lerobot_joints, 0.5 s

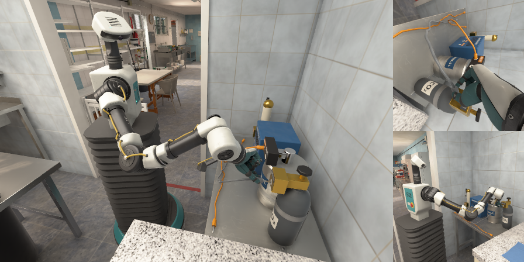R joints 37 50 83 70 -81 -94, 572 -507 276, 62 -30 -72, 26 95 -18, 4, tips 16 33 124, 16 58 125, 6 45 63, -10 43 56, -22 42 51. Torso joints 392. Base. Camera 346 -941 711, 4 87 -49, 100 -6 -1
{"j1.pos": 36.7, "j2.pos": 50.3, "j3.pos": 83.4, "j4.pos": 70.4, "j5.pos": -80.6, "j6.pos": -94.3, "grip.pos": 4, "thumb_x.pos": 15.7, "thumb_y.pos": 32.8, "thumb_z.pos": 123.7, "index_x.pos": 16.3, "index_y.pos": 58.5, "index_z.pos": 125.4, "middle_x.pos": 6.3, "middle_y.pos": 45.3, "middle_z.pos": 62.8, "ring_x.pos": -10.0, "ring_y.pos": 43.3, "ring_z.pos": 55.7, "little_x.pos": -21.8, "little_y.pos": 41.6, "little_z.pos": 51.0, "t1.pos": 391.7, "forward.pos": 0.0, "left.pos": 0.0, "turn_left.pos": 0.0}

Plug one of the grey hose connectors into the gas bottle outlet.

{"j1.pos": 38.2, "j2.pos": 49.1, "j3.pos": 81.7, "j4.pos": 69.3, "j5.pos": -81.3, "j6.pos": -95.3, "grip.pos": 0, "thumb_x.pos": 19.8, "thumb_y.pos": 63.7, "thumb_z.pos": 109.8, "index_x.pos": 21.7, "index_y.pos": 27.4, "index_z.pos": 109.2, "middle_x.pos": 6.2, "middle_y.pos": 44.8, "middle_z.pos": 63.1, "ring_x.pos": -10.3, "ring_y.pos": 42.7, "ring_z.pos": 55.8, "little_x.pos": -21.1, "little_y.pos": 40.8, "little_z.pos": 51.8, "t1.pos": 391.7, "forward.pos": 0.1, "left.pos": 0.0, "turn_left.pos": 0.0}
